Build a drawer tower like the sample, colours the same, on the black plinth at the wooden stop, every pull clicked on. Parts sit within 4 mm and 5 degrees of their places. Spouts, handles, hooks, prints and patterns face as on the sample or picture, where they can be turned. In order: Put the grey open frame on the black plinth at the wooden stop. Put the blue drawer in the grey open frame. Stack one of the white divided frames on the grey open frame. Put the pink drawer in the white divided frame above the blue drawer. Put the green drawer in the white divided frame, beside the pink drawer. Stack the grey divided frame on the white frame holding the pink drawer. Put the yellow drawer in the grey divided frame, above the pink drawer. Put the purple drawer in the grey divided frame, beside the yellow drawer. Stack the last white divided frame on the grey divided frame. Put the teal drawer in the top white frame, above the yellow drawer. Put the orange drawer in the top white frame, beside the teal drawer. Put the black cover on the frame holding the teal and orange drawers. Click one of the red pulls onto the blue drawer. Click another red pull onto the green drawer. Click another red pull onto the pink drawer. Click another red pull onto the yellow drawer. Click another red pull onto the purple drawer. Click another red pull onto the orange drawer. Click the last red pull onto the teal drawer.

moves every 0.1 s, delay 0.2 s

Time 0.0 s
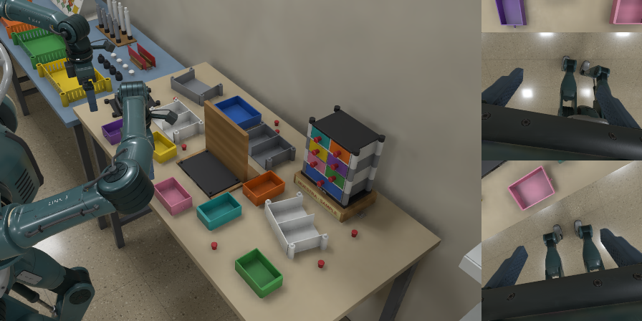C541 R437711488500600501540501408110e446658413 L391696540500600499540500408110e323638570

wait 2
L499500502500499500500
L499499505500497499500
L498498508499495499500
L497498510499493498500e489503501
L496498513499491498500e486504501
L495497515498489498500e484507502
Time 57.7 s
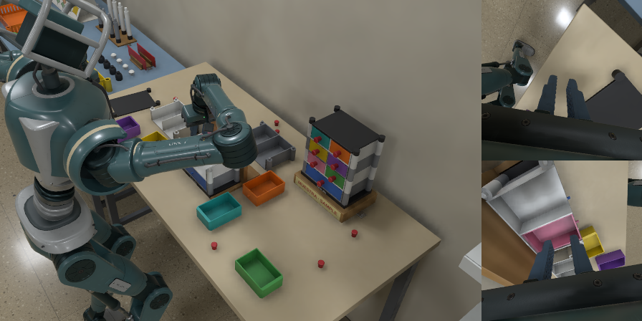C541 R471724537484596523409495459026e497664454 L362757619500600499552501585016e291700594

R542481460492525501500
R539489456492527501500
R536498451492529501500
R532507448492529500500
R526516446492528500500
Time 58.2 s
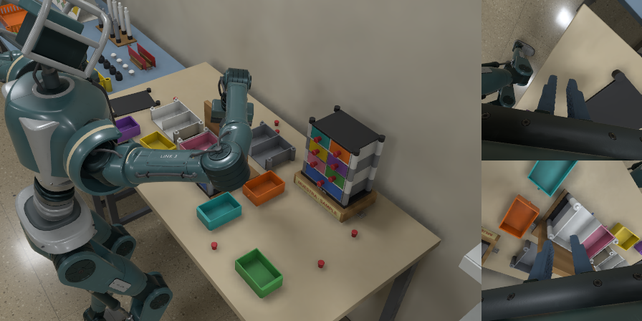C541 R494713516490598515401489506026e493663435 L362757619500600499552501585016e291701594

R520524446493526499500e483519465
R515529448494523499500
R510532450495521499500
R508535451496519499500
R506538452496517498500
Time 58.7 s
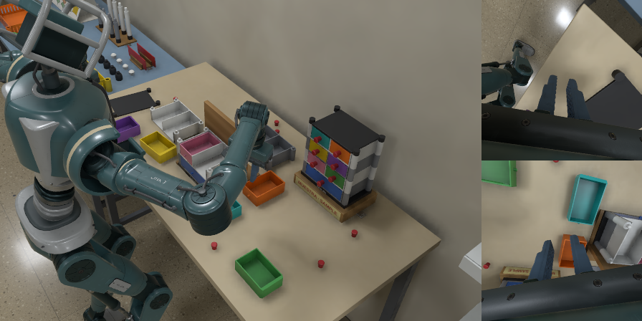C541 R506724487496600507416492553026e484674414 L362757619500600499552501585016e291701594

R504539455496516498500
R502539458497514499500
R502539462498512499500
R502533471498508499500
R501524483
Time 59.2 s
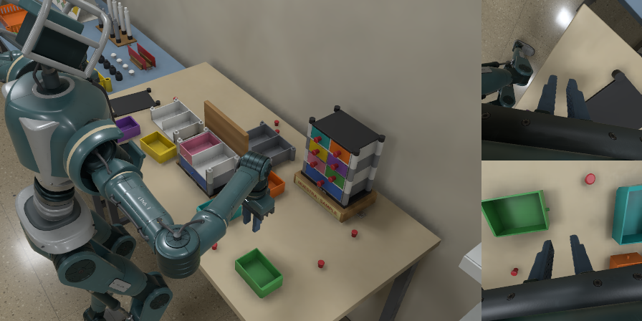C541 R509745462499600502436498576026e470688399 L362757619500600499552501585016e291701594

R500514493499501499500
R500506498
hold
hold
hold
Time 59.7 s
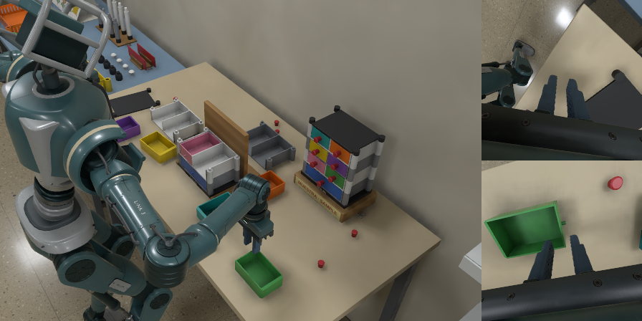C541 R509755455500600500440500580026e464691395 L362757619500600499552501585016e291701594

hold
R500499501
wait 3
R500505500
R500511501501500501500
R500518501
R500522500
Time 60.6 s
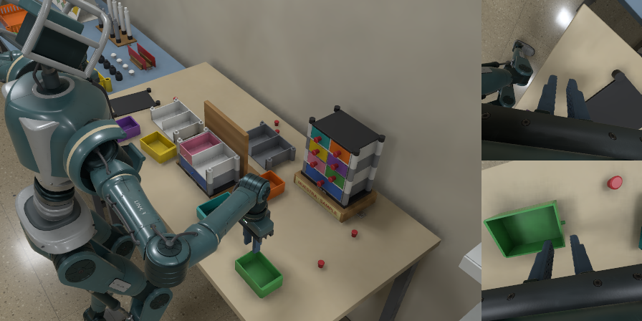C541 R509755456501600500440500580026e465690396 L362757619500600499552501585016e291701594

R500519500
R500513500
R500509500
R500506500
hold
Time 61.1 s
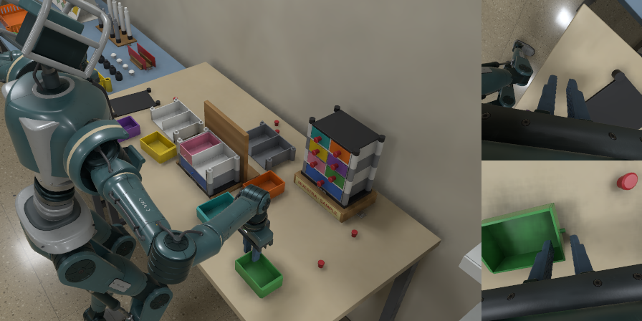C541 R509764456500600501440499580026e467689397 L362757619500600499552501585016e291701594

hold
R500500500500500500474
hold
hold
hold
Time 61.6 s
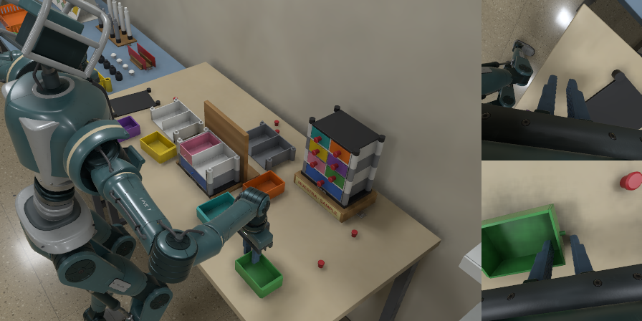C541 R509766456500600501440499580022e467689397 L362757619500600499552501585016e291701594

hold
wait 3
R500499500
R500493500
R500485500
R500475500
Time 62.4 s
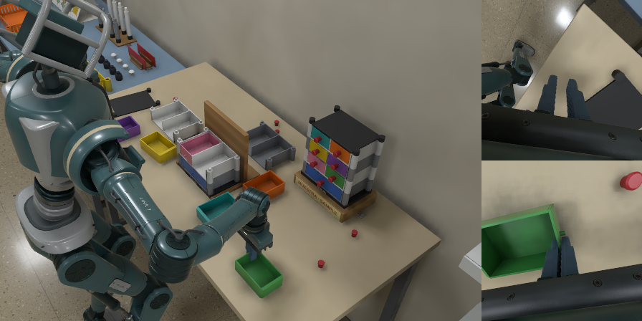C541 R509766456500600501440499580002e467689397 L362757619500600499552501585016e291701594

R500467500
R500471499
R500481499
R500491500
hold
